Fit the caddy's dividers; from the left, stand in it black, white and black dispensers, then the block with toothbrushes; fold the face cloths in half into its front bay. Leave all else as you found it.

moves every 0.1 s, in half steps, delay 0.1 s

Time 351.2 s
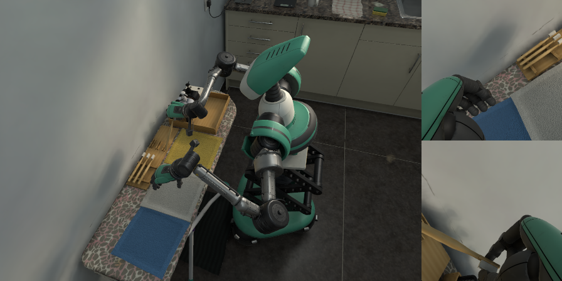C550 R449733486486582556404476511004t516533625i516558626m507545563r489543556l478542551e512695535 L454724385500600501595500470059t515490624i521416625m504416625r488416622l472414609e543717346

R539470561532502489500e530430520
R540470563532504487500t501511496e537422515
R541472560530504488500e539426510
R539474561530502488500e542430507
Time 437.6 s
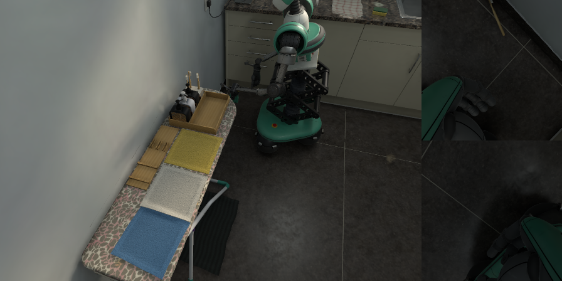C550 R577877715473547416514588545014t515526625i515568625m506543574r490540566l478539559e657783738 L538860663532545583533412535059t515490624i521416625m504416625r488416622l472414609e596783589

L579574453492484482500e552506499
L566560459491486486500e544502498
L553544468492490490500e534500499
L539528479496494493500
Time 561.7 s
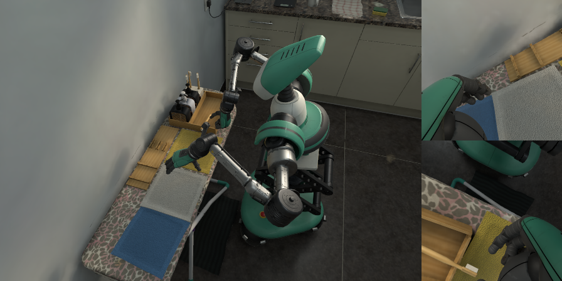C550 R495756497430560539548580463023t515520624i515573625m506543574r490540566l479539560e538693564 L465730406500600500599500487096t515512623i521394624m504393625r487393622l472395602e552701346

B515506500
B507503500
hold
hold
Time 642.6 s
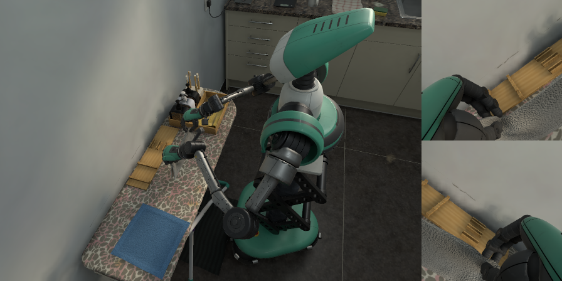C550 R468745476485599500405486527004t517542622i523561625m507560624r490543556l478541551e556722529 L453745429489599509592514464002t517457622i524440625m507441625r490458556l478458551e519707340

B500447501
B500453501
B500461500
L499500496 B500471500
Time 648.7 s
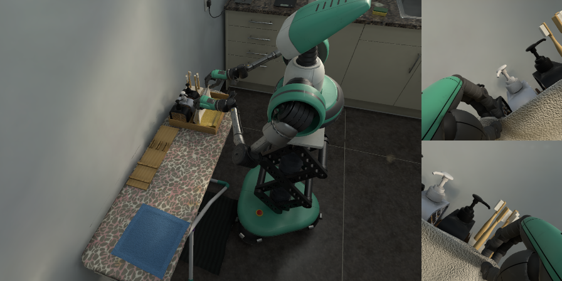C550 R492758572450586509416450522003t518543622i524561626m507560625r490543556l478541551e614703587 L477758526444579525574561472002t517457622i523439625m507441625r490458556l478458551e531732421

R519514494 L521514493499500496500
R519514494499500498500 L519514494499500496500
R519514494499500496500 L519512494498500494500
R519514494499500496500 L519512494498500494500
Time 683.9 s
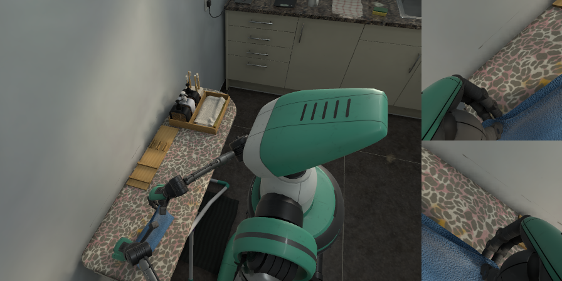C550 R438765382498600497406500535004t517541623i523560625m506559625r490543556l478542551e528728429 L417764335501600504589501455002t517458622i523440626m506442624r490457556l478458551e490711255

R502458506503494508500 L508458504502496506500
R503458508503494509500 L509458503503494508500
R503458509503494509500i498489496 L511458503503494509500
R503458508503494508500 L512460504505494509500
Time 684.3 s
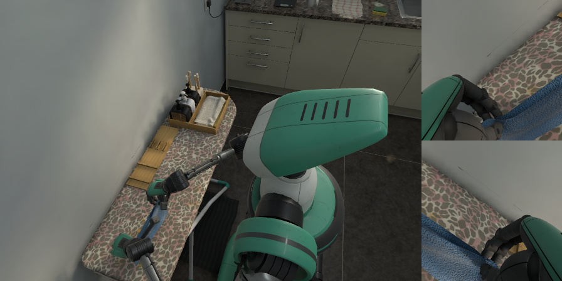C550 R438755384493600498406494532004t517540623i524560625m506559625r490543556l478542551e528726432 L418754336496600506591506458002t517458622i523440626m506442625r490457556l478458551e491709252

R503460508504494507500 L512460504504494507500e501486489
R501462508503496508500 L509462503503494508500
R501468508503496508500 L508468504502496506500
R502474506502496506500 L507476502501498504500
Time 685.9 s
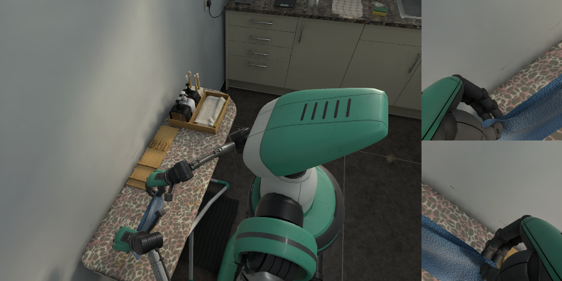C550 R438744386486599500405486527004t518541623i524560626m506558625r490543556l478542551e527724436 L421744337488599509592514464002t517458622i523440626m506442625r490457556l478458551e492706250

hold
hold
hold
hold
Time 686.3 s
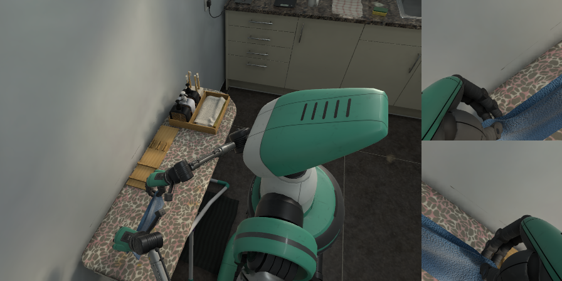C550 R438744386486599500405486527004t518541623i524560626m506558625r490543556l478542551e527724436 L421744337488599509592514463002t517458622i523440626m506442625r490457556l478458551e492706250

hold
B500499500
B500494500
B500486500
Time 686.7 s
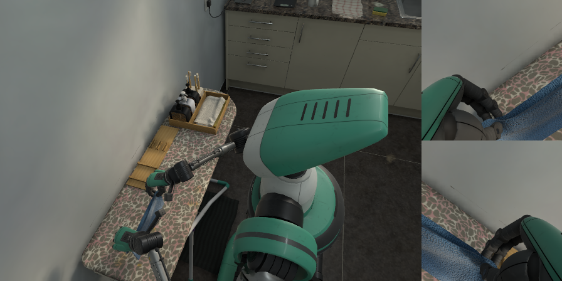C550 R438744386486599500405486527004t518541623i524560626m506558625r490543556l478542551e528724437 L421744337488599509592514464002t517458622i523440626m506442625r490457556l478458551e492706250

B500478500
B500471500
B500465500
B500459500
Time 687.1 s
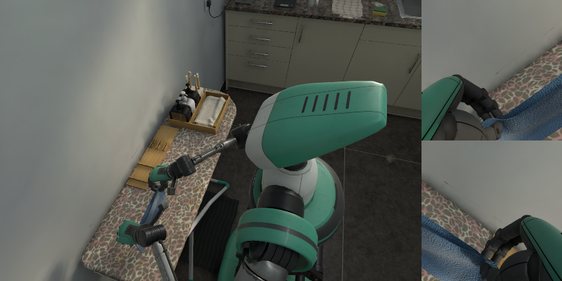C550 R441744395486599501405486527004t518541623i524560626m506558625r490543556l478542551e531724448 L424744347488599509592514464002t517458622i523440626m506442625r490457556l478458551e495706261

B500453500
B500447500
B500442500
B500439500
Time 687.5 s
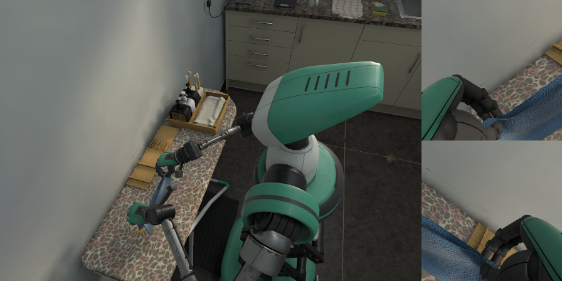C550 R447744415486599501405486527004t518541623i524560626m506558625r490543556l478542551e538724468 L430744366488599509592514464002t517458622i523440626m506442625r490457556l478458551e502706282

B500436500
B500434500
R500500500 B500433500
B500433500
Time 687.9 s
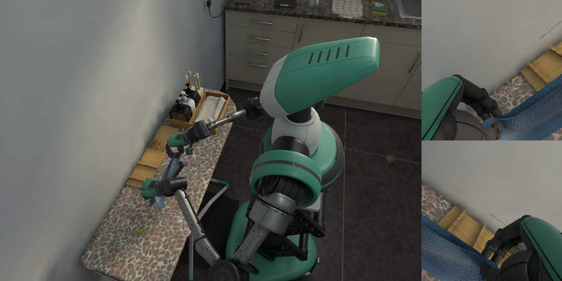C550 R455744441486599500405486527004t518541623i524560626m506558625r490543556l478542551e546724494 L438744392488599509592514464002t517458622i523440626m506442625r490457556l478458551e510706308

B500434500
B500435500
B500438499
B500441499
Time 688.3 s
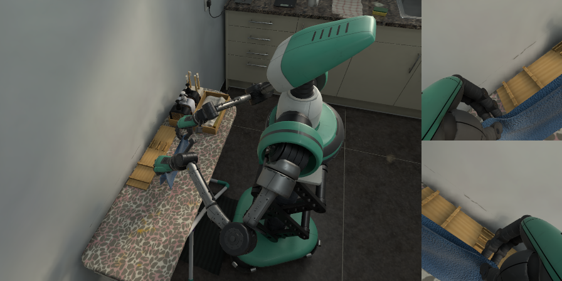C550 R462744464486599500405486527004t518541623i524560626m506558625r490543556l478542551e552724514 L446744415488599509592514463002t517458622i523440626m506442625r490457556l478458551e516706327

B500445500
B500449500
B500455500
B500461500
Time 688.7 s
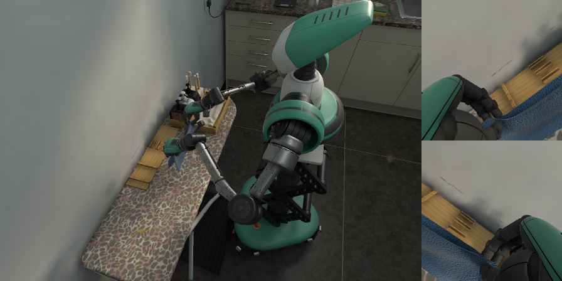C550 R470744489486599500405486527004t518541623i524560626m506558625r490543556l478542551e560724540 L453744440488599509592514463002t517458622i523440626m506442625r490457556l478458551e525706354

B500467500
B500474500
B500482500
B500490500
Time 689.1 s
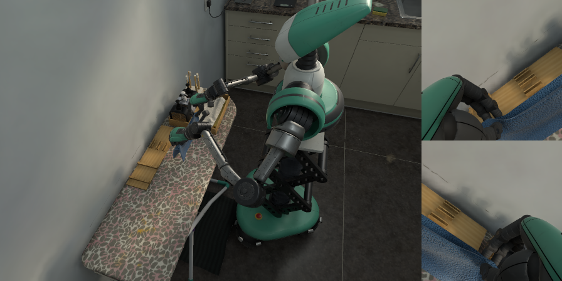C550 R474744500486599500405486527004t518541623i524560626m506558625r490543556l478542551e563724550 L457743451488599509592514463002t517458622i523440626m506442625r490457556l478458551e527706363

hold
hold
hold
hold
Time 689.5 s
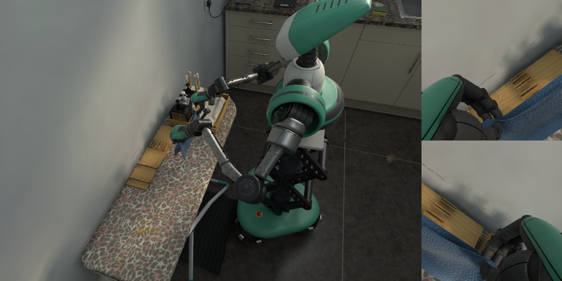C550 R475744502486599500405486527004t518541623i524560626m506558625r490543556l478542551e564724552 L458744453488599509592514463002t517458622i523440626m506442625r490457556l478458551e528706366

hold
hold
hold
hold
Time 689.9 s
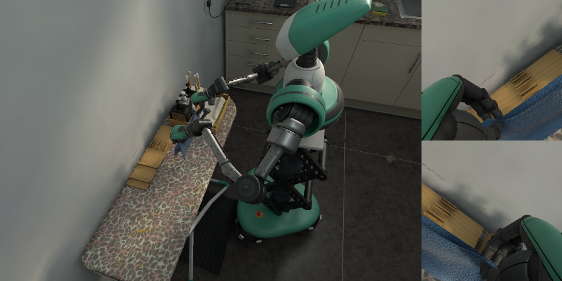C550 R475744502486599500405486527004t518541623i524560626m506558625r490543556l478542551e564724552 L458744453488599509592514463002t517458622i523440626m506442625r490457556l478458551e528706366

R504500511501500502500 L504500511501500502500
R507498527 L507498527501502504500
R510498543501500504500 L512498542502502506500
R513500553502500506500 L515498552503502508500
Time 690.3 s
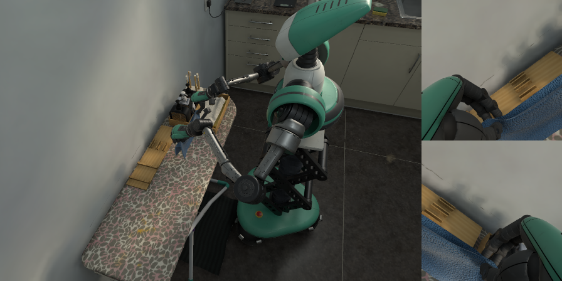C550 R475744504485599501405485527004t518541623i524560626m506558625r490543556l478542551e566724554 L458744456487599510592516463002t517458622i523440626m506442625r490457556l478458551e528708367

R516500562503500508500 L516498560505502509500
R516498566503498508500 L518498566505502509500
R516498566502498506500 L518498568505502509500
R516500566502500506500e547480548 L518500568503502509500
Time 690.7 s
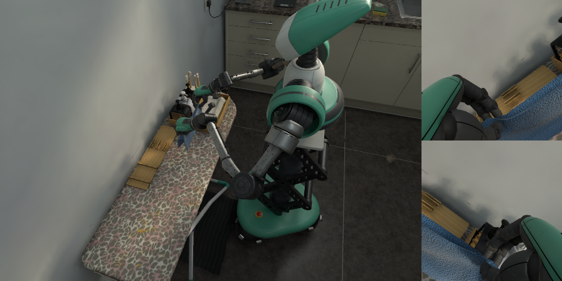C550 R478744518480598502406480526004t518541623i524561626m506559625r490543556l478542551e577722565 L462743470481597513590522462002t517458622i523440626m506442625r490457556l478458551e526716378

R516498568501500508500e549478547 L518498566503502509500
R518498568501500508500t500517493e550476544 L518498566503504509500
R518500566502500506500 L518500566505504509500
R516498566502500506500 L518498566506502511500
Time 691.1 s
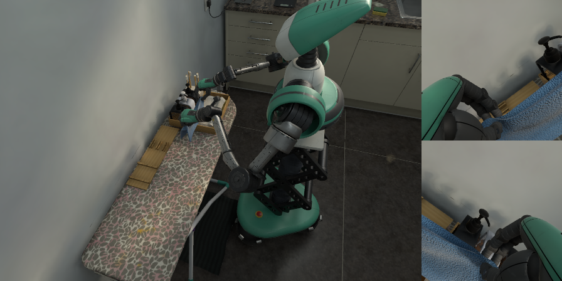C550 R481744531476597503406476526004t518541622i524561626m506559625r490543556l478542551e584719572 L465743482476596515588528461002t517458622i523440626m506442625r490457556l478458551e525721385

R516500566502500506500 L518498566506502511500
R516498568503500508500 L518500566503504509500e495514550
R518498566503498508500m500489495 L518500566503504509500e495512550
R518498566503498508500 L518498566505502509500e498512551
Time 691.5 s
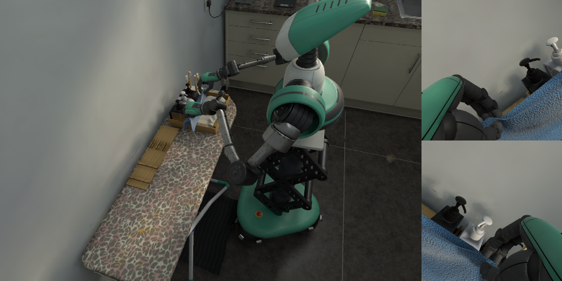C550 R484743545471596504408471525003t518542622i524561626m506559625r490543556l478542551e595713579 L468743496470593519585535460002t517458622i523440626m506442625r490457556l478458551e524725396

R516500566503500508500 L518500566505502509500
R514500567501500508500i498487495 L516500566505504509500
R509504565501500508500 L509506565506506511500
R504508564503500508500 L504508562507506515500
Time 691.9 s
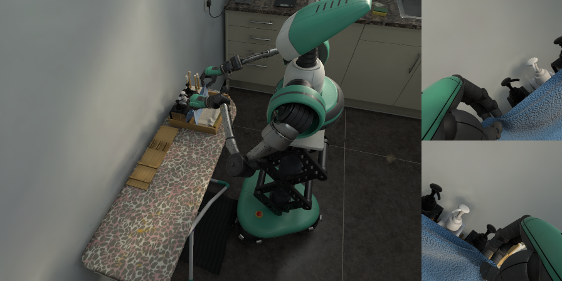C550 R487743559466594505409466524003t518542622i524561626m507559626r490543556l478542551e604704585 L471743510464591522581542460002t517457622i523440626m506442625r490457556l478458551e524728407

R497514556503500509500 L497516554507508515500
R494520544503500509500 L491520543508508512500
R490524528503500508500 L487526525505508509500
R490524514 L489526510504506505500
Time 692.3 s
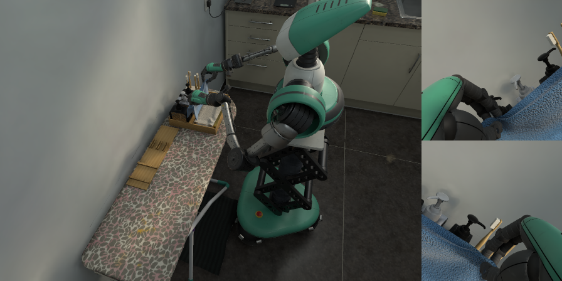C550 R487746570460591507411460523003t518542622i524561626m507559626r490543556l478542551e609701586 L470746522457586528575551458002t517457622i523440626m506442625r490457556l478458551e526729414

R493514504 L492516501
hold
hold
hold
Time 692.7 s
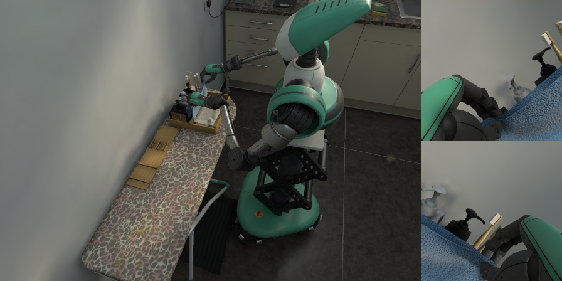C550 R486749572459591507412458523003t518542622i524561626m507559626r490543556l478542551e608703585 L469749524456585531573553456002t517457622i523440626m506442625r490457556l478458551e526729415

hold
hold
hold
hold
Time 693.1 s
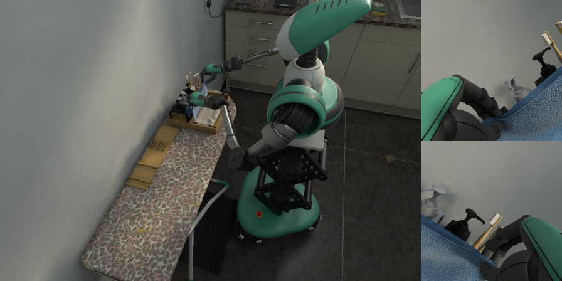C550 R486749572459591507412458523003t518542622i524561626m507559626r490543556l478542551e608703585 L469749523456585531573553457002t517457622i523440626m506442625r490457556l478458551e526729415

hold
R503500503 L501500504
R505502509 L501502510e494498508
R506506513 L501506515e496498512
R506510513 L502508514e500500513
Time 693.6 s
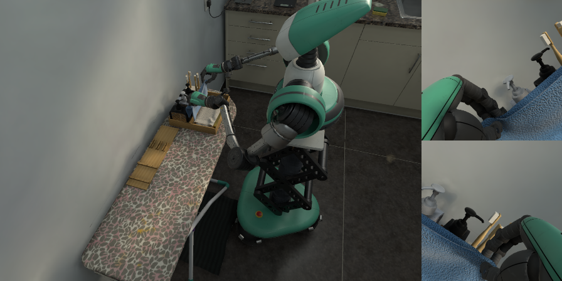C550 R487750574459591507412458523003t518542622i524561626m507559626r490543556l478542551e609702586 L469750525456585531573553457002t517457622i523440626m506442625r490457556l478458551e526729416

R505514509 L503514509
R506518504e504500499 L504518505
R509520501e506502498 L504522501
R510520499e508504497 L508522499
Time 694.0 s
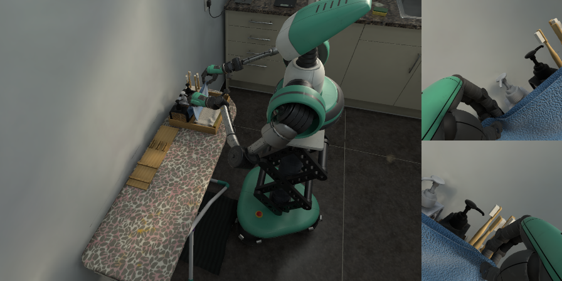C550 R488753575459591507412458523003t518542622i524561626m507559626r490543556l478542551e610702585 L469753527456585531573553457002t517457622i523440626m506442625r490457556l478458551e526730417

R513520496 L511522496
R517516494 L515518495
R519514494 L517516494500498500500
R519512494 L519514494499496498500
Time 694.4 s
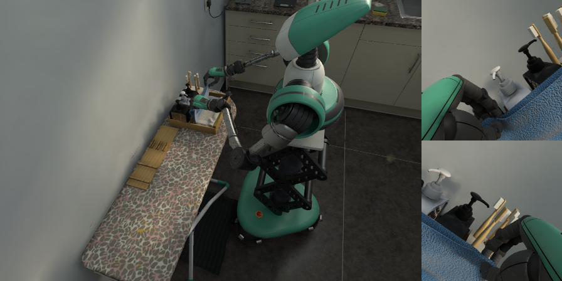C550 R491757574459591507412458523003t518542622i524561626m507559626r490543556l478542551e613703585 L472758526456585530573553457002t517457622i523440626m506442625r490457556l478458551e529732416

R520512496 L521514493
R520514496 L522512495499498496500
R519514494 L522512495497496497500
R519514494 L519512494497496497500
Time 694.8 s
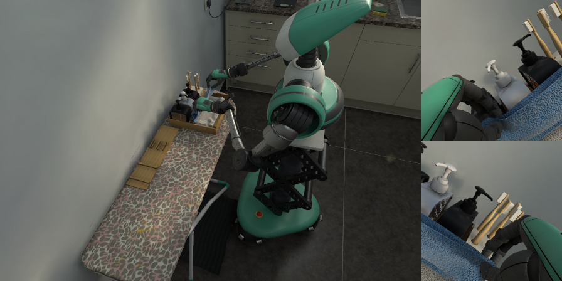C550 R495759573459591507412458523003t518542622i524561626m507559626r490543556l478542551e615703584 L476760525457586529575551458002t517457622i523440626m506442625r490457556l478458551e531733416

R519514494 L521512493
R519516494 L521512493499496496500
R517516494499500498500 L519512494499496496500
R515516495 L518512496499496496500
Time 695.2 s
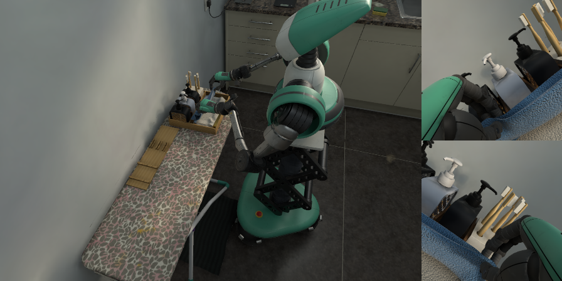C550 R499763571459591507412459523003t518542622i524561626m507559626r490543556l478542551e618703583 L481763523459587526577549460002t517457622i523440626m506442625r490457556l478458551e535735416

R515518495499500496500 L519516494496496495500e504502501
R515518495498500494500 L517518494496496495500
R515518495 L515516495496496495500
R513518496499500496500 L517518494498494494500
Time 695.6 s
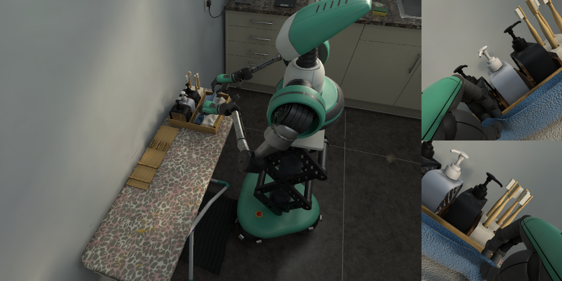C550 R502766571462592506411461523003t518542622i524561626m507559626r490543556l478542551e619703583 L484767522461589524580546461002t517457622i523440626m506442625r490457556l478458551e535735416

R511520496499500496500 L517516494498494494500
R511522496499500496500 L515518495496496493500
R509522497499500496500 L512520498496496493500
R508522499498500494500 L510520499497494492500
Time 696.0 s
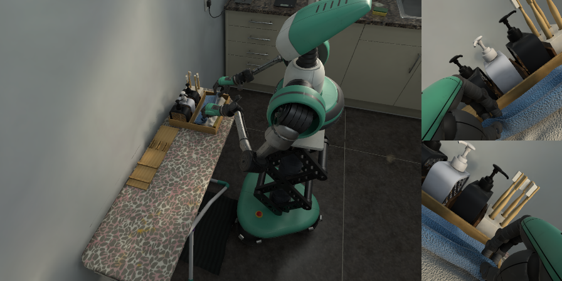C550 R504771570464593506410464524003t518542622i524561626m507559626r490543556l478542551e620704582 L488770521464591520583541462002t517457622i523440626m506442625r490457556l478458551e538736417

R506520500 L509520497497494492500
R508518497501500496500 L507520496497496492500
R507516496 L506516498498496494500
R504510499499500498500 L506510498499498496500
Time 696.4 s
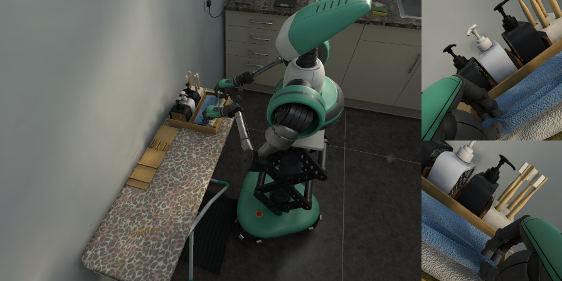C550 R506775569467594505409467524003t518542622i524561626m507559626r490543556l478542551e620706581 L490775520468593517587536465002t517458622i523440626m506442625r490457556l478458551e540737418

hold
R500502500 L500502500497500499500
hold
hold
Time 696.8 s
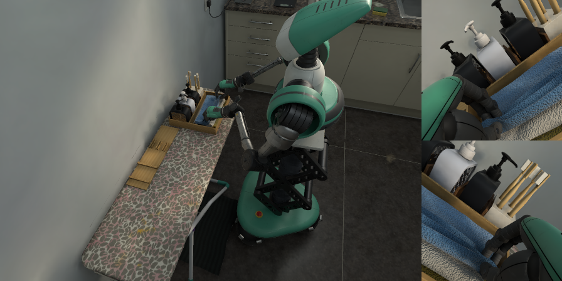C550 R506776569468594505409467524003t518542622i524561626m507559626r490543556l478542551e620706581 L490776520469594516587535465002t517458622i523440626m506442625r490457556l478458551e540737419

hold
Lt501485494
Rt499510496i498490497m499492496r500499502l500499501 L501500497t500491497i499509497m500507497r500501502l500500501
R502500499t498499500i499496498m499498498r500497506l500499503e497494505 Lt499502501i500502499m500500499r500503506l501501502
Rt497491502i500501499m500503499r500498509l501498506 Lt498510502i500498500m500496500r500502509l501502507
Rt497490502r500498507 Lt498511502i500498500m500496500r500501507l501502504
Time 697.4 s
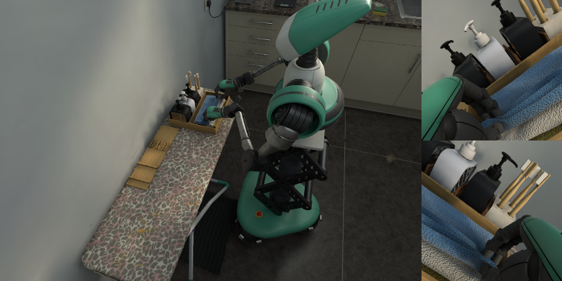C550 R507776569468594505409467524007t517538623i523561625m506560625r490541561l478540554e620705582 L490776520469594516587534465006t516461623i524439626m506440625r490459561l478459554e540738419

Rt497490502i500502500m501503500r500500504 Lt498511502i500498500r500500504
Rt498492500i500502500m500503500r500500502l500500502 Lt499506501i500498500m500498501r500500502l500500502
R502498499t499494500i500503500m500503500l500500502 L502498499t500504500i500497500m500497500
R504498499t500499500 L504498499t501500500i500498500m500498500
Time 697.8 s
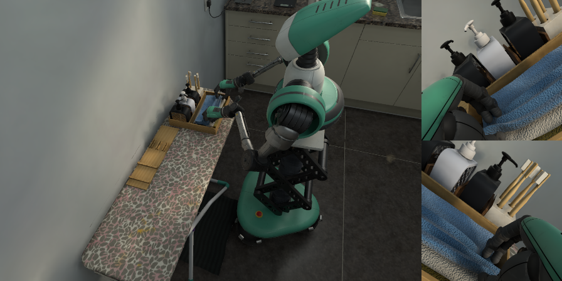C550 R507776569468594505409467524021t514528624i524563625m506564625r490541566l478539558e620705582 L490776520469594516587534465020t515471625i523437626m506437625r490459566l478460558e540738419

R504496499t501498500i500505500m500505500 L504496499t500504500i500495500m500495500l500500501
R504496499m500503500l500500501 L504494501t500501500i500498500m500498500
R502494499t500496500i500505500m500505500 L504494501t500505500i500495500m500495500
R502494499t500498500i500502500m500502500 L502494499t500501500i500499500m500499500l501500501
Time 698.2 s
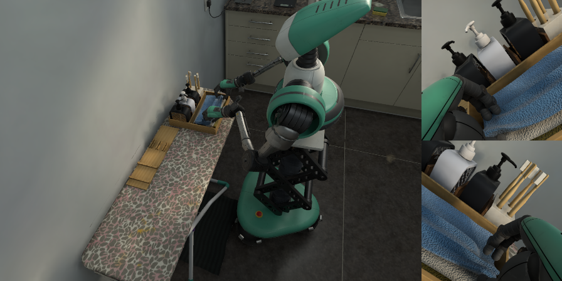C550 R507775569468594505409467524028t515526624i524568625m506568625r490541566l478539559e620704582 L491775520469594516587534465026t515474625i524433626m506433625r490459566l478460559e541738418

R502492499t500497500i500503500m500503500 L502492499t500504500i500496500m500496500
R502490499t500497500m500502500 L502490499t500501500i500499500m500499500
R502484499i500502500m500503500 L502486499t500504500i500497500m500496500
R504480499t500497500i500502500 L502480499t500501500i500499500m500499500
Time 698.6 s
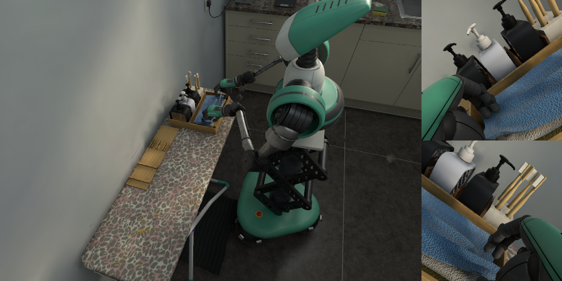C550 R508773569468594505409467524034t515522624i524571625m507571625r490541566l478539560e621702583 L492773520469594516587534465032t515477625i524430626m506430625r490459566l479460559e541738418

R504472499499500498500t500497500i500503500m500503500 L502470499499500498500t500504500i500496500m500496500e491494499
R502464499499500496500 L502464499499500496500t500501500i500498500m500499500e489494499
R501456497498500494500t500496500i500504500m500504500 L504458499499500496500t500506500i500494500m500494500e491494503
R503456497498500494500t500497500i500502500m500502500 L504456499499500496500t501502500i500499500m500499500e493496504
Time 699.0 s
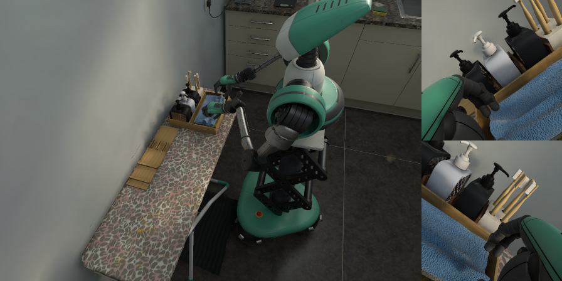C550 R508766568470595504408470524041t515519624i524575625m507575625r490541566l478539560e620696586 L492766520471594516588533465039t514480625i524426626m506426625r490459566l479460559e539737418

R504460499500500494500t500494500i500506500m500506500 L504458499499500496500t501507500i500494500m500494500e494496506
R504470499 L504470499498500494500m500495500e494498506
R502484499499500498500 L504484499
hold
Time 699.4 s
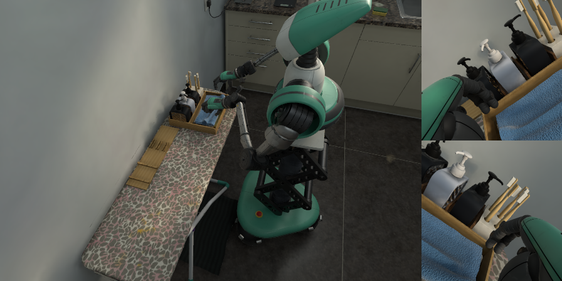C550 R509760568472596504407472525052t515514624i524580625m507580625r490541566l478539560e619689589 L493760519474595515589530465051t515486625i524420626m506420625r490459566l479460559e538736419

R500498500
hold
R501498497t500498500i500502500m500502500 L499498498t500502500i500498500m500499500
R502494493499500498500 L501494489t500503500i500497500m500498500
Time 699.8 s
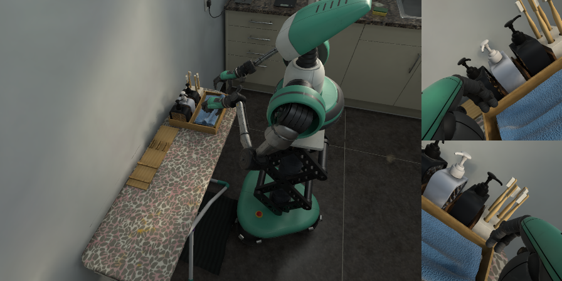C550 R509760568472596504407472525052t515513624i524580625m507581625r490541566l478539560e619689589 L493760519474595515589530465052t515486625i524420626m506419625r490459566l479460559e538736419

R503490484 L501490478t500502500i500498500
R504484475499500498500t500494500i500505500m500505500 L505484465499500498500t500506500i500494500m500494500
R508482466499500496500t500497500i500502500m500502500 L506480454t500502500i500498500m500498500
R508478460t500493500i500507500m500507500 L506480448499500498500t500507500i500493500m500493500
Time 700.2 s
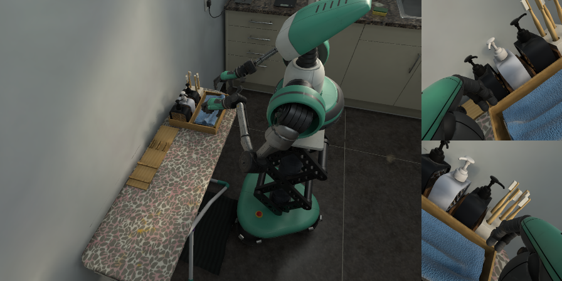C550 R510758564474596503407474525060t515509624i524584625m507585625r490541566l478539560e619688589 L494757514475596515589529465061t515491625i524415626m506415625r490459566l479460559e538737416

R509482457499500496500t500498500i500502500m500502500 L504482442t500503500i500497500m500497500
R506484456t500493500i500507500m500507500 L503486438t500508500i500492500m500492500
R506488454t501498500i500502500m500502500 L503492438499500498500t500503500i500497500m500497500e501490441
R505492452t501493500i500507500m500507500 L500494437t500507500i500494500m500493500e501488439
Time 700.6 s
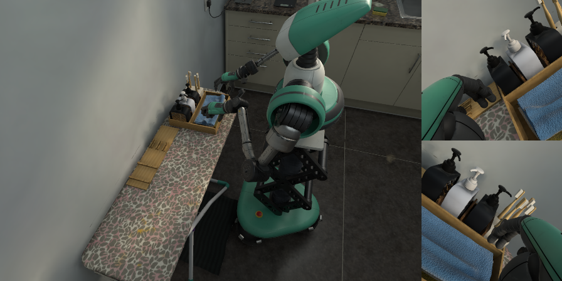C550 R512754556476597503406476525071t515504625i524590625m507590625r490541566l478539560e619690589 L495754502475596515589528464073t515497625i524409626m506409626r490459566l479460559e539736405

R505496450t500497500i500502500m500502500 L500496437m500496500e505486437
R505496450t500493500i500506500m500506500 L500498437t500506500i500495500m500495500e506484437
R505496452501500502500t500497500i500502500m500502500 L500498437i500496500m500496500e508478436
R507496451t500495500i500506500m500506500 L500500437497500499500t500504500i500496500m500496500
